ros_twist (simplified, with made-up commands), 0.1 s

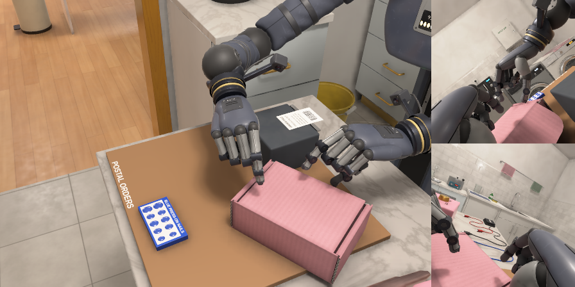R 648 -57 109, 20 55 -81, 63 56 53, 26, tips 14 19 125, 15 76 125, 6 43 74, -10 40 66, -21 39 59. L 560 14 97, 57 -35 -75, -63 40 -67, 42, tips 17 -8 124, 15 -87 125, 6 -43 74, -10 -40 66, -21 -39 59. Base. Camera 1041 251 574, -54 -56 -63, -71 71 -2

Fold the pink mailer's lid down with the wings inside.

right_twist: {linear: {x: 0.000, y: 0.000, z: 0.000}, angular: {x: 0.00, y: 0.00, z: 0.00}}
right_gripper: {position: 0.038}
right_thumb: {thumb_x: 0.000, thumb_y: 0.000, thumb_z: 0.000}
right_index: {index_x: 0.000, index_y: 0.000, index_z: 0.000}
right_middle: {middle_x: 0.000, middle_y: 0.000, middle_z: 0.000}
right_ring: {ring_x: 0.000, ring_y: 0.000, ring_z: 0.000}
right_little: {little_x: 0.000, little_y: 0.000, little_z: 0.000}
left_twist: {linear: {x: -0.075, y: -0.014, z: 0.020}, angular: {x: -0.01, y: -0.03, z: 0.00}}
left_gripper: {position: 0.045}
left_thumb: {thumb_x: -0.010, thumb_y: 0.008, thumb_z: 0.004}
left_index: {index_x: 0.000, index_y: 0.000, index_z: 0.000}
left_middle: {middle_x: 0.000, middle_y: 0.000, middle_z: 0.000}
left_ring: {ring_x: 0.000, ring_y: 0.000, ring_z: 0.000}
left_little: {little_x: 0.000, little_y: 0.000, little_z: 0.000}
cmd_vel: {linear: {x: 0.000, y: 0.000}, angular: {z: 0.00}}
